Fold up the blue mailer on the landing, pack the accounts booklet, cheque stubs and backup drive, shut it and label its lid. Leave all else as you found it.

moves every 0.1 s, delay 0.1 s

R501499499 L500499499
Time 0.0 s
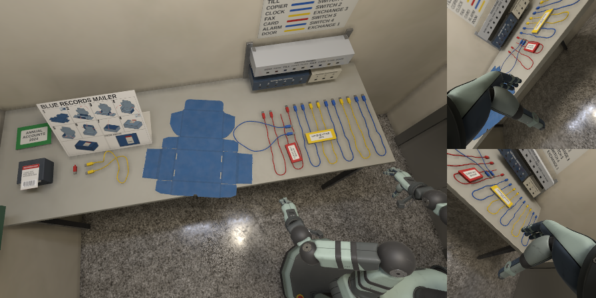C569 R670759311500600500491500600081t513490603i518589604m503590605r489590602e730696260 L567775283501600500508500400081t513510603i518411604m503410605r489410602e616691243

R500498499 L500498499
R500494499e500495501 L501494499e500495501
R501488499e500489501 L501488499e500489501
R501483499e500483501 L501483499e499483502
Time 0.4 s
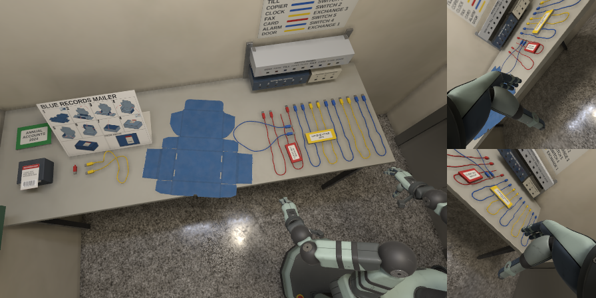C569 R670757311500600500491500600081t513490603i518589604m503590605r489590602e730695260 L567774283501600500508500400081t513510603i518411604m503410605r489410602e616690242

R501479498e500480501 L500479499e500480501
R500475498e499479499 L500475499e501479499
R500474499e499479498 L500474499e502479498
R501477499e499480500 L501476498e501480500
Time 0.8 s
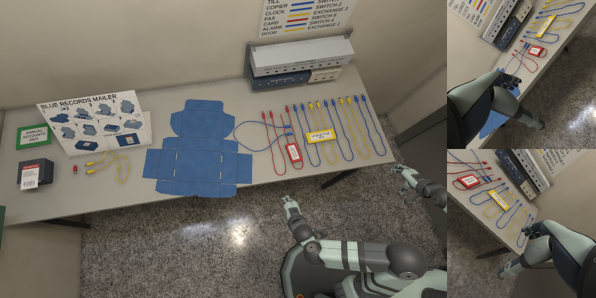C569 R670747311500600500491500600081t513490603i518589604m503590605r489590602e730687259 L567764283501600500508500400081t513510603i518411604m503410605r489410602e617681242

R501480499e500480501 L501479499e500480501
R501480499e500480501 L501480499e499480501
R500479499e500480501 L500479499e499480501
R500480499e499481502 L500480499e499480502
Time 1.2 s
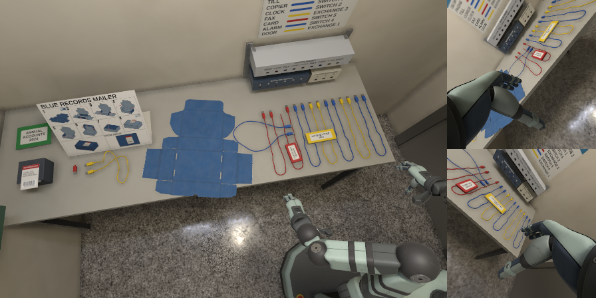C569 R670738311500600500491500600081t513490603i518589604m503590605r489590602e730678259 L567754283501600500508500400081t513510603i518411604m503410605r489410602e617672242

R500480499e499480501 L500480499e499481502
R501479499e500480500 L501480499e500480501
R501479499e500480501 L501479499e500480501
R501479499e500480501 L501479499e500480501
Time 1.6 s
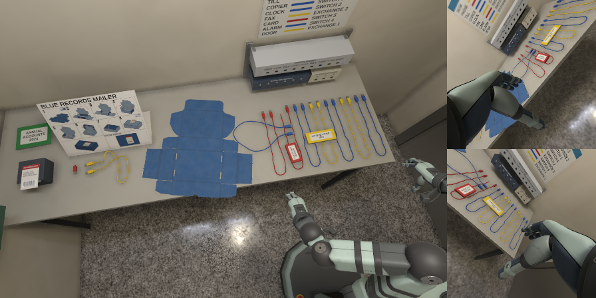C569 R670729311500600500491500600081t513490603i518589604m503590605r489590602e730668259 L567745283501600500508500400081t513510603i518411604m503410605r489410602e617663242

R500480499e500480501 L500480499e499480501
R500480499e499480501 L500479499e500480501
R500480499e500481501 L500479498e500480501
R501479498e500481501 L501479498e500481501
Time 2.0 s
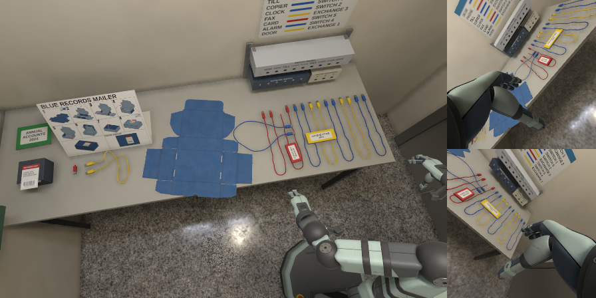C569 R670720311500600500491500600081t513490603i518589604m503590605r489590602e730659259 L567736283501600500508500400081t513510603i518411604m503410605r489410602e617654242

R501480498e500481501 L501480499e500481501
R501481499e500481501 L501481499e499481502
R501485499e499482503 L500485499e497482504
R500490499e500486504 L500490499e497486505
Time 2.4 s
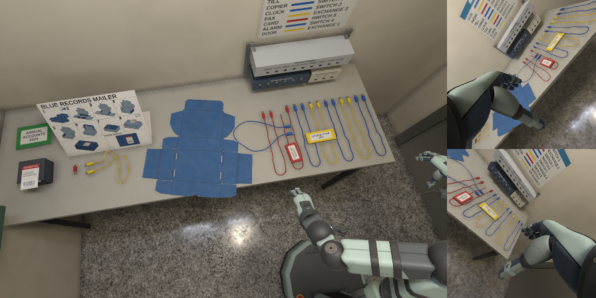C569 R670712311500600500491500600081t513490603i518589604m503590605r489590602e730651259 L567728283501600500508500400081t513510603i518411604m503410605r489410602e617645242

hold
hold
hold
hold
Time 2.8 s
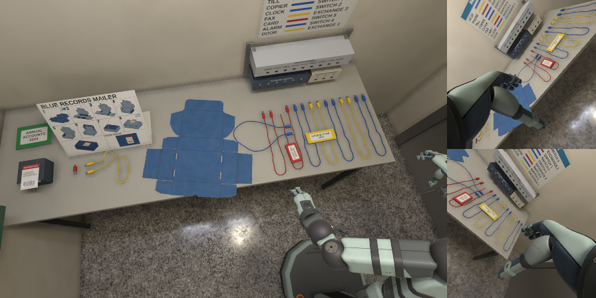C569 R670710311500600499491501600081t513490603i518589604m503590605r489590602e730647260 L567727283501600500508500400081t513510603i518411604m503410605r489410602e616642243

R501498498
hold
B502505501
B505514504
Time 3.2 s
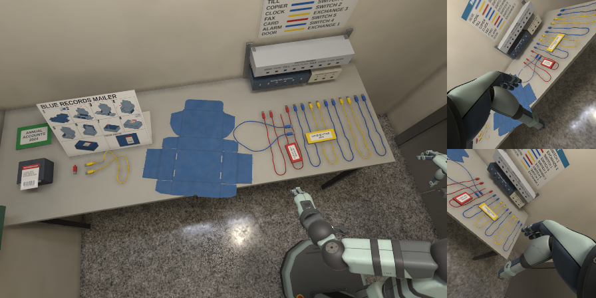C569 R670710311500600500491500600081t513490603i518589604m503590605r489590602e730647260 L567726283501600500508500400081t513510603i518411604m503410605r489410602e616642243

B509525507
B513535510
B516543513
B518550515
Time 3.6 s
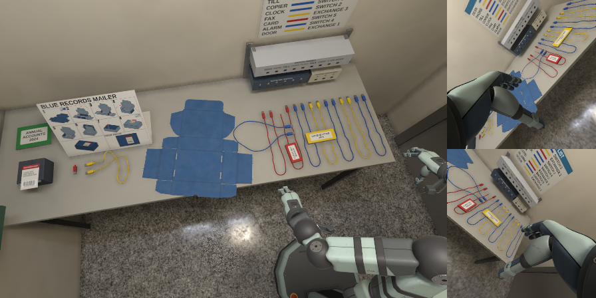C569 R655710314499600500488500599081t513490603i518589604m503590605r489590602e718647264 L553726284500600500511500401081t513510603i518411604m503410605r489410602e605642245

B519555516
B520557516
B520557516
B520556516
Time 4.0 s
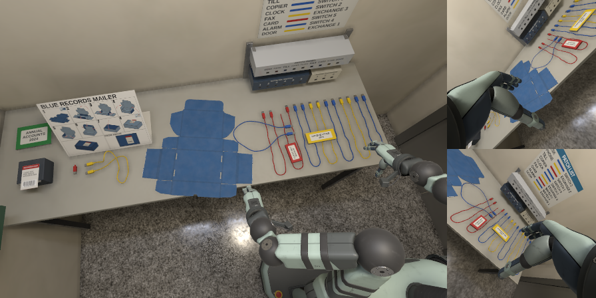C569 R623710320500600500483500599081t513490603i518589604m503590605r489590602e691647272 L523726285501600500516500401081t513510603i518411604m503410605r489410602e579642248

B519553515
L501499499 B517547514
B514540512
B511531509
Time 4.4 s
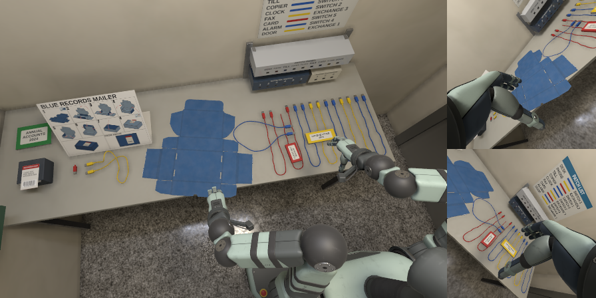C569 R594710324500600499479501598081t513490603i518589604m503590605r489590602e663647280 L495727284501600500520500402081t513510603i518411604m503410605r489410602e552641250

B508521506
B504510503
B502505502
B505510503
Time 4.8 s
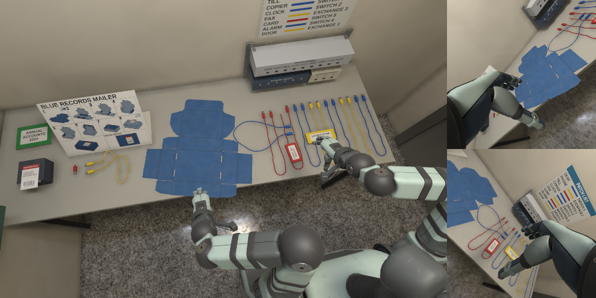C569 R584710325500600500477500597081t513490603i518589604m503590605r489590602e652647282 L486726283501600500522500402081t513510603i518411604m503410605r489410602e542641250

B511521505
B517532508
B522541511
B525548513
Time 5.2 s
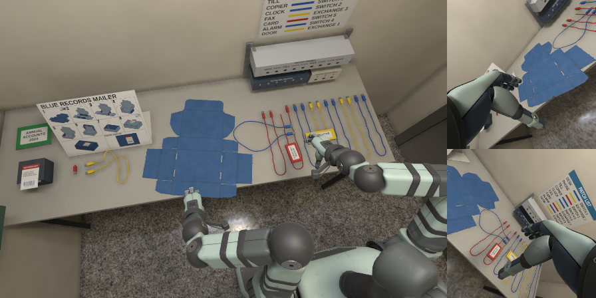C569 R573710328499600500475500597081t513490603i518589604m503590605r489590602e641647286 L475725284500600500524500403081t513510603i518411604m503410605r489410602e531642252

B527553515
B528556515
B529556515
B528555515
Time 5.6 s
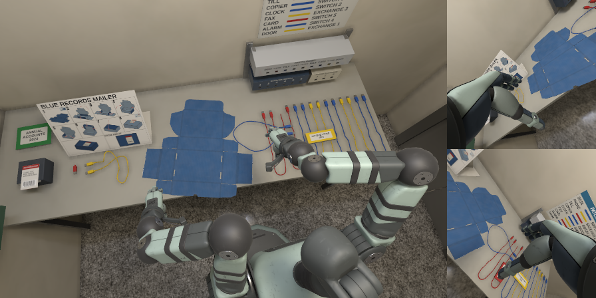C569 R540710333500600499471500596081t513490603i518589604m503590605r489590602e613647294 L444726285501600500528500404081t513510603i518411604m503410605r489410602e505642255

B527552515
B524547513
B521540511
B516532508
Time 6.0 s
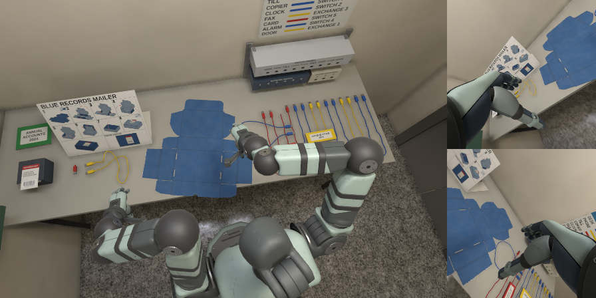C569 R509710337500600499467501594081t513490603i518589604m503590605r489590602e584647301 L416727285501600500532500405081t513510603i518411604m503410605r489410602e477641257

B511522506
B506511503
hold
hold
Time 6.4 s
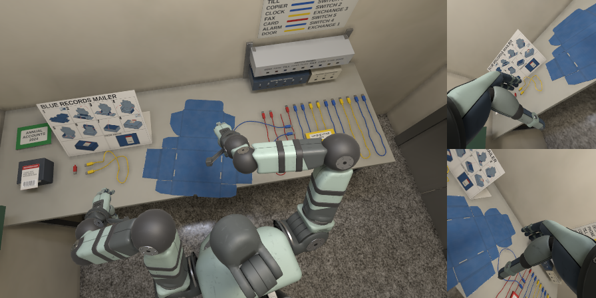C569 R499710338500600500465500594081t513490603i518589604m503590605r489590602e572647303 L406726284501600500534500406081t513510603i518411604m503410605r489410602e466641258

hold
hold
hold
hold
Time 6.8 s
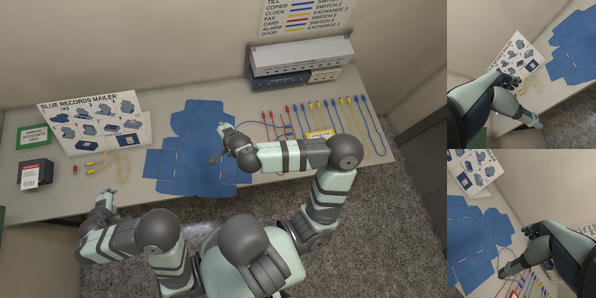C569 R500710338500600499466500594081t513490603i518589604m503590605r489590602e571647303 L408726285501600500533500406081t513510603i518411604m503410605r489410602e465642258

hold
hold
hold
L501500499
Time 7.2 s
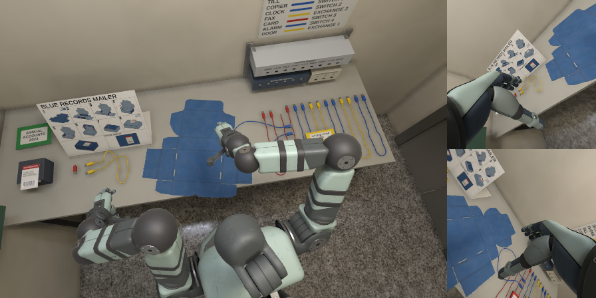C569 R500710338500600499466500594081t513490603i518589604m503590605r489590602e571647304 L407726285501600500533500406081t513510603i518411604m503410605r489410602e465642258

L500503500499501500500
L499507502497503500500
L498512505495504500500e492503506
L498518507493506501500e489504507
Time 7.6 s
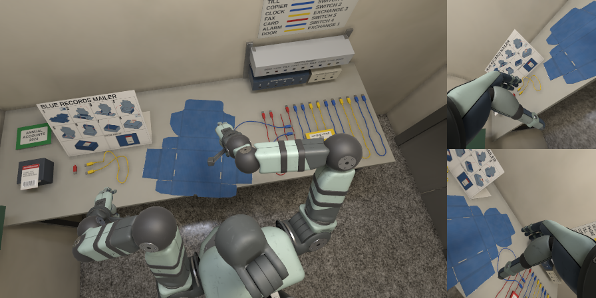C569 R500710338500600500466500594081t513490603i518589604m503590605r489590602e571647304 L407728285501600497531497405081t513510603i518411604m503410605r489410602e464642259

L498523509491508501500e486507510
L498527512490510501500e483509513
L499531515491512501500e481511515
L501535518491514501500e479514516
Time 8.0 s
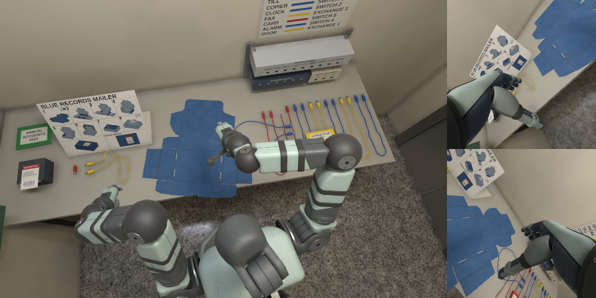C569 R500710338500600500466500594081t513490603i518589604m503590605r489590602e571647304 L405739290498599483518484403081t513510603i518411604m503410605r489410602e458645263

L503539522491515501500e477516516
L506541526492515501500e476518516
L510542529494516501500e475521517
L515541532496516500500e475523516
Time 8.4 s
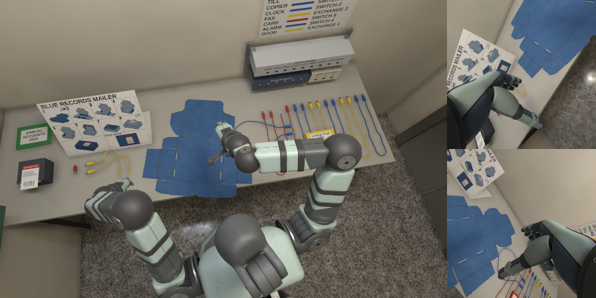C569 R500710338500600500466500594081t513490603i518589604m503590605r489590602e571647303 L407757300492595471495471405081t513510603i518411604m503410605r489410602e448651270

L519540536498515500500e475525515
L521538539500513500500e474528514
L524535540503511499500e474530512
L525530540504509498500e475530509
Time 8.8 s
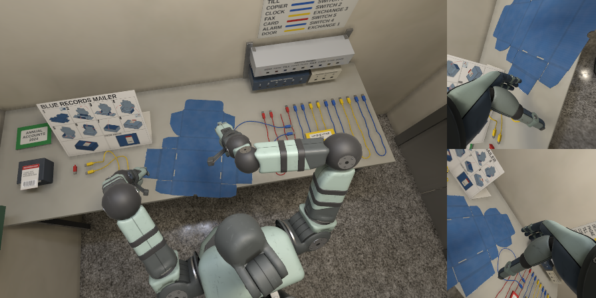C569 R500710338500600500466500594081t513490603i518589604m503590605r489590602e571647303 L414775317486595471474468409081t513510603i518411604m503410605r489410602e437662277

L524524540505507498500e477531508
L521517539507504498500e478530505
L517512537507501498500e479530503
L511508534506498498500e481529501
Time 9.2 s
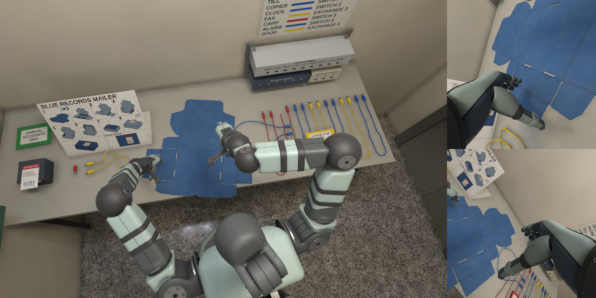C569 R500710338500600500466500594081t513490603i518589604m503590605r489590602e571647303 L424785335487597480465476409081t513510603i518411604m503410605r489410602e427675280

L506504530506496498500e482529500
L500501526506495497500e484526498
L495499521504494497500e487523497
L491498516503492498500e487523496
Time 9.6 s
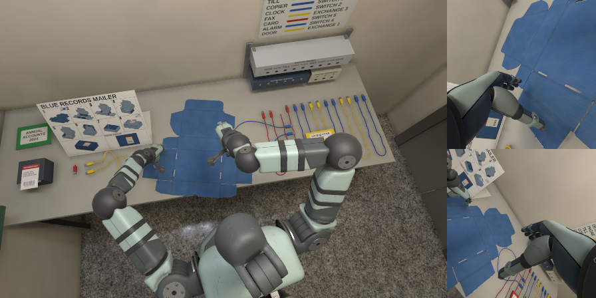C569 R500710338500600499466500594081t513490603i518589604m503590605r489590602e571647303 L426787349492599487470485406081t513510603i518411604m503410605r489410602e419687279

L489498512503492498500e488521495
L487498508502493498500e491518496
L487498505501493498500e493514496
L489498502500494498500e494512496
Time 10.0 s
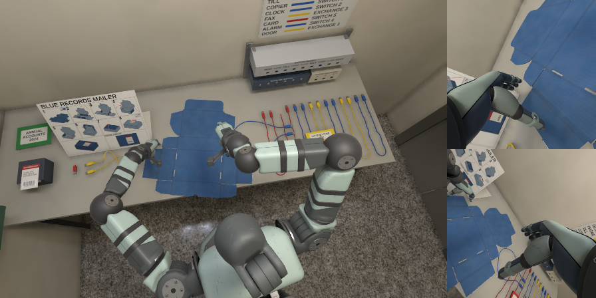C569 R500710338500600500466500594081t513490603i518589604m503590605r489590602e571647303 L420787354496599489481489402081t513510603i518411604m503410605r489410602e413695277

L491499501500495499500e497510499
L493499500e498507499
L498499499500499500500
L500499499500499500500
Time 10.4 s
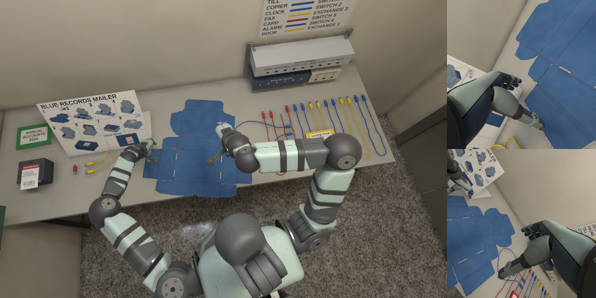C569 R500710338500600499466500594081t513490603i518589604m503590605r489590602e571647303 L416786355498599489487489401081t513510603i518411604m503410605r489410602e411699275

hold
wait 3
L502498499
L502497498
hold
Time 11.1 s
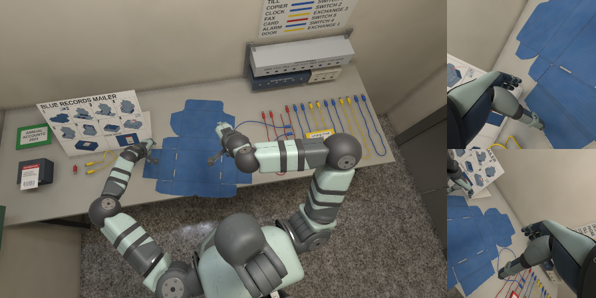C569 R500710338500600499466500594081t513490603i518589604m503590605r489590602e571647303 L416786355499599489487489401081t513510603i518411604m503410605r489410602e411699275

L501499499
hold
R501500499
R503513505500500499500
R506533513500499497500
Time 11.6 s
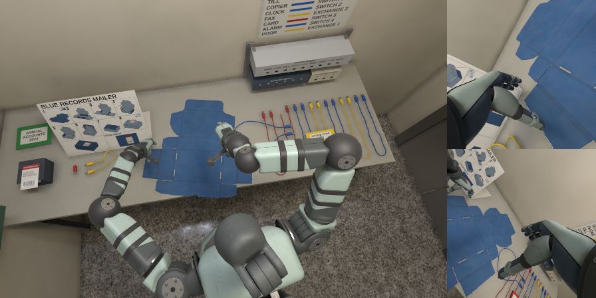C569 R500710338500600500466500594081t513490603i518589604m503590605r489590602e571647303 L416786355499599489487489401081t513510603i518411604m503410605r489410602e411699275

R507545518500499497500
R508548520500499497500
R508547520500498496500
R507547519500498496500e490525525
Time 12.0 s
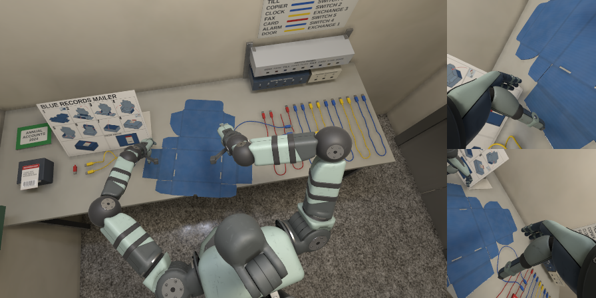C569 R502728345505600499465502593081t513490603i518589604m503590605r489590602e568653312 L416786355499599489487489401081t513510603i518411604m503410605r489410602e411699275

R507547518500499497500e490528525
R508547518500499497500e490528522
R508547519500499496500e489528520
R507547520500499496500e488530519
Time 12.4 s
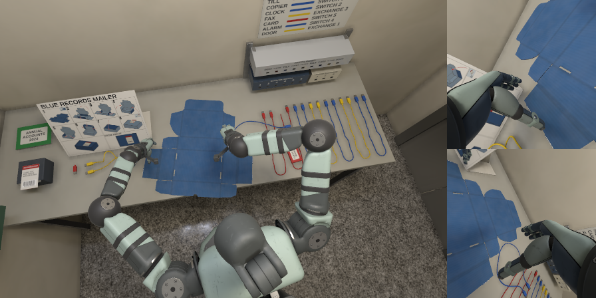C569 R505749354511599499463505593081t513490603i518589604m503590605r489590602e564664322 L416786355499599489487489401081t513510603i518411604m503410605r489410602e411699275

R507547519500499497500e489530517
R507547519501499497500e489533516
R507547519501499496500
R507548519500499496500
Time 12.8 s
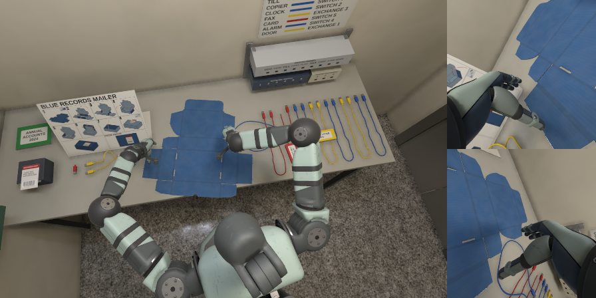C569 R509771364517598499462507592081t513490603i518589604m503590605r489590602e560677329 L416786355499599489487489401081t513510603i518411604m503410605r489410602e411699275

R506547519500499497500
R506547519500499497500
R506534513500499498500
R503514505501499499500
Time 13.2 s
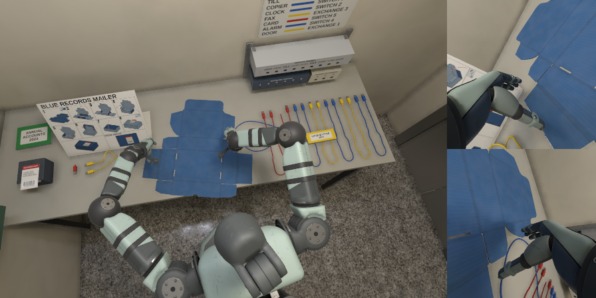C569 R512792373524597499461510592081t513490603i518589604m503590605r489590602e554692334 L416786355499599489487489401081t513510603i518411604m503410605r489410602e411699275

hold
hold
hold
R501499499
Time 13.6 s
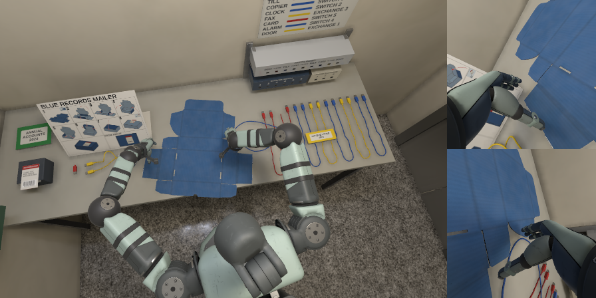C569 R512796374525597500460510591081t513490603i518589604m503590605r489590602e553695334 L417786355499599489487489401081t513510603i518411604m503410605r489410602e411699275

hold
R502499499
R502498498
hold
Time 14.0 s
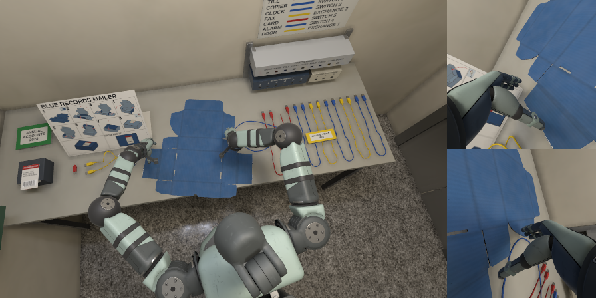C569 R513796374525597500460510591081t513490603i518589604m503590605r489590602e553695334 L416786355499599489487489401081t513510603i518411604m503410605r489410602e411699275

hold
hold
R500504500 L502516508500501500500
R501509500 L502531515500502499500
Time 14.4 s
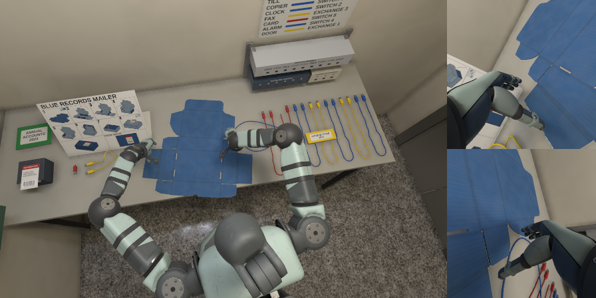C569 R513796374525597500460510591081t513490603i518589604m503590605r489590602e553695334 L416787356499599490487490401081t513510603i518411604m503410605r489410602e411699275

R501512500 L502531512500502500500
R501511500 L502523506501501500500
R501510499 L502517501
R501509498500500499500 L501514498
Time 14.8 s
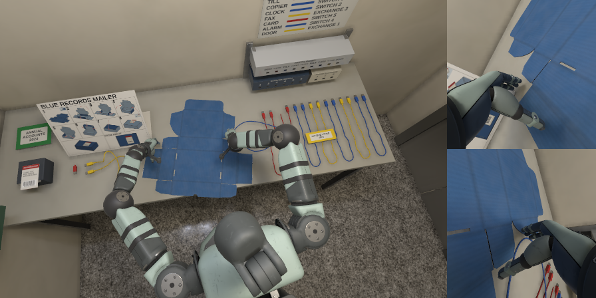C569 R513801375525597500461510591081t513490603i518589604m503590605r489590602e552698334 L417800361499599489485489402081t513510603i518411604m503410605r489410602e416710281

L501508498
R501501499
hold
hold
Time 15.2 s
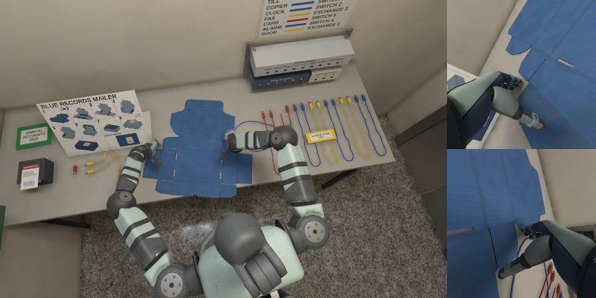C569 R513803374526597500461510591081t513490603i518589604m503590605r489590602e551700334 L417803361499599490485490402081t513510603i518411604m503410605r489410602e417713282

L501499498
R499500498 L501500496
R497501497 L501501495
R496501497 L500501495
R496501498 L500501495
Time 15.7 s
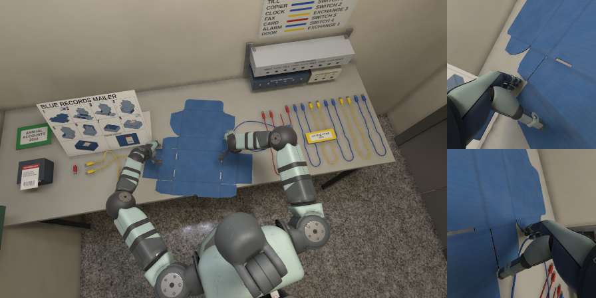C569 R512804374526597500461510591081t513490603i518589604m503590605r489590602e550701334 L417803360499599490485490402081t513510603i518411604m503410605r489410602e417713282

R496501498 L501501495
R496502497 L501501495
R496502497 L500501496
R496501497 L500501494
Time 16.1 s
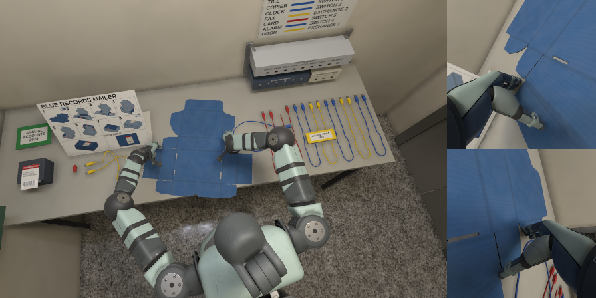C569 R510805373526597500461510591081t513490603i518589604m503590605r489590602e548702334 L417804358499599490485490402081t513510603i518411604m503410605r489410602e416713281

R495502496500498500500 L500501488500498500500
R494502495500496500500 L499501481500496500500
R493502494500495500500i502500500 L498500478499495500500
R492502493499494500500 L497500477499495500500
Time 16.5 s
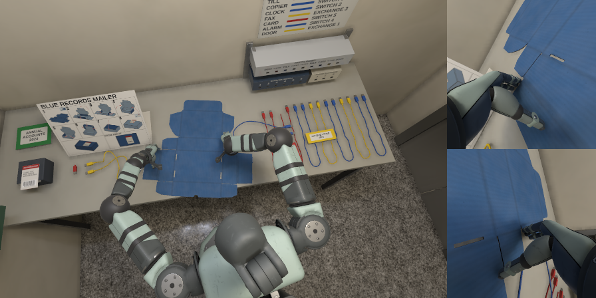C569 R508805372525597502458510590081t513490603i516590604m503590605r489590602e547702334 L417804354500600491488491401081t513510603i518410604m503409605r489410602e412711277

R493502493499494500500i503498501 L497500478499495500500m500502501
R493502493499494500500 L498499479499495500500
R493502494499495500500 L498499479500495500500m500503501
R494502492499495499500i504496502 L498500478500495500500i500502501
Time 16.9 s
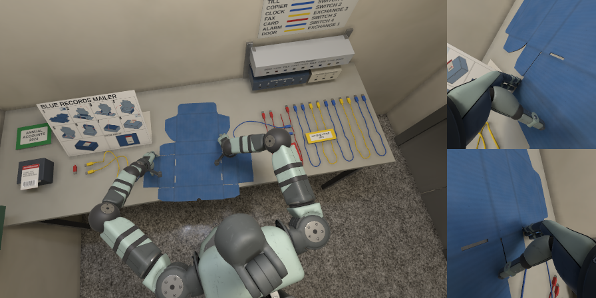C569 R504805370525597504451509587081t513490603i516592603m503590605r489590602e546702333 L415804344501599490496490401081t513510603i518410604m503409605r489410602e407708271

R496503486499495499500 L500499475499496500500
R498503479499496500500i504495502 L502499471499497500500
R500502476498496500500 L503499469500497500500m500502500
R501502476498496499500 L503499469500497500500
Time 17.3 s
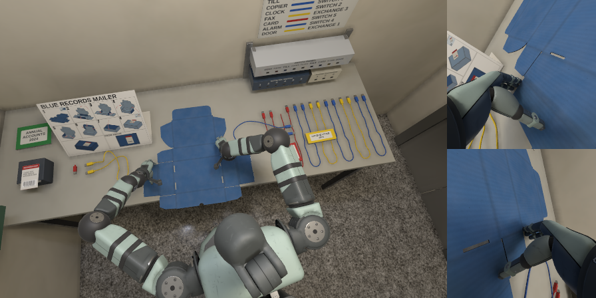C569 R502805366524597506446508584081t513490603i517592603m503590605r489590602e545701333 L415804333501599490502490401081t513510603i518411604m503411606r489410602e401705263

R501502476499496499500i503493503 L503498470500497500500
R501502477499497499500i502493503 L503498472500497500500i500499500
R501502484i502493503 L503499483m500499500
R502502493498499499500 L502499494
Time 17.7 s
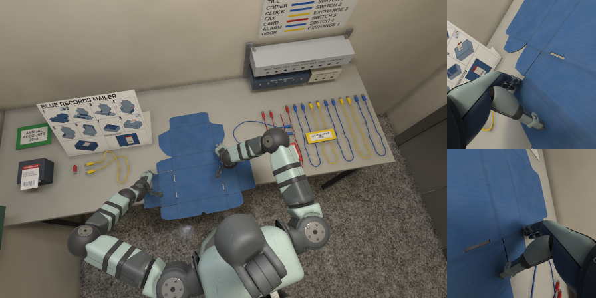C569 R501805357524597507442508581081t513490603i518590604m503590605r489590602e544699332 L416804320502600491507491401081t513510603i518412605m503412605r489410602e397703253

Ri502494502 Lm500499500
hold
R504500498499499499500 L503497500
R509486501499497500500i501497501 L510485500500501500500m500499500
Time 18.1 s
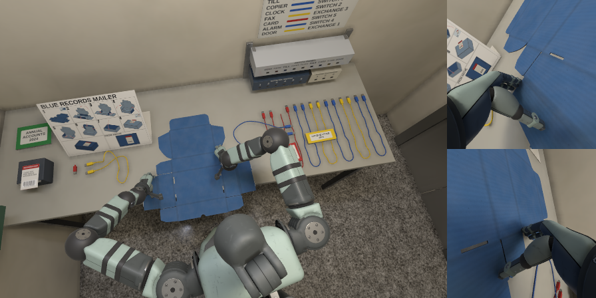C569 R501805355524597507442509581081t513490603i519587605m503590605r489590602e543699332 L416804319502600490507490401081t513511603i518412605m503411605r489410602e396703252

R515472506499494502500 L521475499501503500500
R519476510499490505500i499503499 L536481496502504501500
R520489510499487507500i498505498 L547494492503505501500
R518498510499486507500 L551501491503506500500e505507514
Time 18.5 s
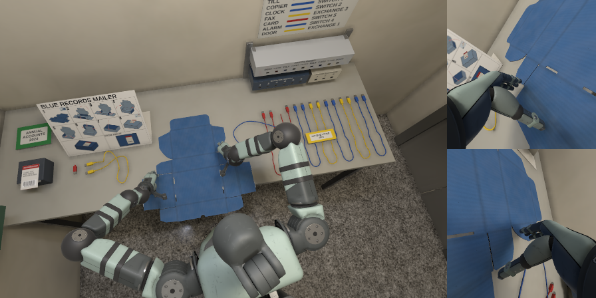C569 R505797358520598508434507575081t513489603i519584606m503590605r489590602e554691333 L425797318501600492503492400081t513511603i518412605m503410606r489410602e397699252

R516501510500485508500i499504499 L551503491503506499500
R515501510500485508500 L550503490503506499500
R516501510500485508500 L550502490504506500500
R516500510500485508500 L550502490504506500500
